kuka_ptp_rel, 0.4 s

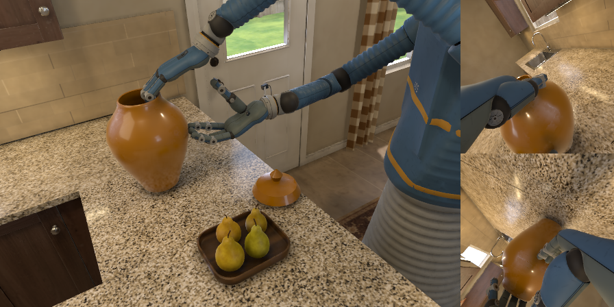R joints 48 15 114 94 -21 35 69, 845 152 280, 70 45 55, 46 31 -83, 154, tips 26 -17 196, 37 163 200, 7 168 200, -22 168 194. L joints 131 -15 3 70 -46 -36 81, 929 192 293, 10 6 -99, -84 -53 -12, 0, tips 106 -152 127, 41 -131 170, 8 -136 178, -23 -129 170. Torso joints 401. Camera 439 1125 756, 27 -80 -54, -96 -27 -7

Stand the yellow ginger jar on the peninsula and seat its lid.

R: PTP_REL {A1 0.41, A2 -0.11, A3 -0.15, A4 -0.19, A5 0.46, A6 0.15, A7 -0.11}
R: SET_index({index_x 0.2, index_y 3.2, index_z -0.8})
L: PTP_REL {A1 -0.22, A2 0.34, A3 0.12, A4 -0.57, A5 0.15, A6 -0.28, A7 -0.58}
L: SET_index({index_x 0.4, index_y 2.1, index_z -2.4})
L: SET_ring({ring_x -0.7, ring_y 1.7, ring_z -0.8})
